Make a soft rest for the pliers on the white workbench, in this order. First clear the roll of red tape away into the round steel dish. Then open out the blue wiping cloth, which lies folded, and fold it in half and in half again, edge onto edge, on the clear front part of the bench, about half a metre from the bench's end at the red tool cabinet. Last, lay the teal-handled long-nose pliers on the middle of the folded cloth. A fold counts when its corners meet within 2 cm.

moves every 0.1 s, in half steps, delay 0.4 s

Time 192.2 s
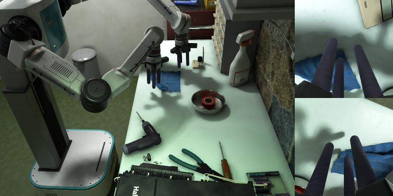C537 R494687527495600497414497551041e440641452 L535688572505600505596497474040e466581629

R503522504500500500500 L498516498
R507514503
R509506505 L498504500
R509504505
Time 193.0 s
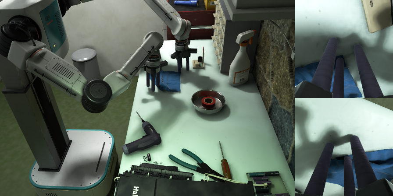C537 R494695533494600497414497550041e440646457 L535696573504600505596497474040e467585627

R472504492
R466502491
R466502491
R466504491
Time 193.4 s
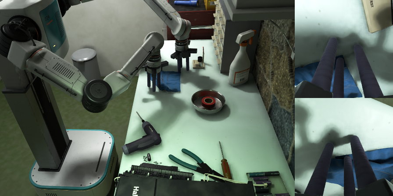C537 R494696533495600497414497550041e439646456 L535696572504600504596497474040e467585627

R464504494
R464502494
R464502494
R465504496
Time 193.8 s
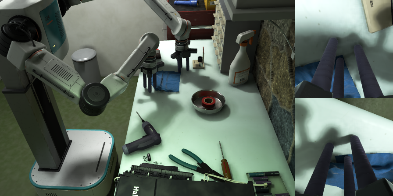C537 R487696532495600497414497550041e436648452 L535696573504600504596497474040e467585627

R465504498
R465502498
R467502497
R480504499
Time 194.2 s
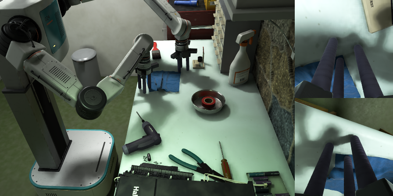C537 R481696531495600497414497551041e434649449 L535696572504600504596497474040e467585627

R490504500
hold
hold
R503502491498492502500 L493504505502496498500
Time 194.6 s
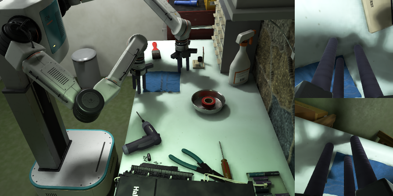C537 R474696530495600497414497551041e432650447 L535696572504600504596497474040e467585627

R512502484498484502500 L486504512502488498500e498502511
R524504472498476502500 L480504524500480500500
R533504464500466502500 L473504533500474500500
R542504461500460500500 L465504534502470500500
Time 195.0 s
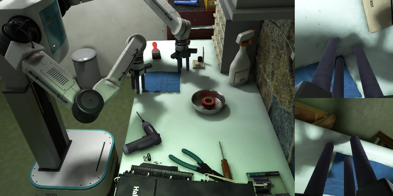C537 R474696530495600497413497550041e432649447 L535696573504600504597497474040e467585627

R548504460498456500500 L461504533502468502500
R550504459498454500500 L457504532502466502500
R553504463498454500500 L452504528502466500500e488480522
R554504469498454500500 L447504525502466500500
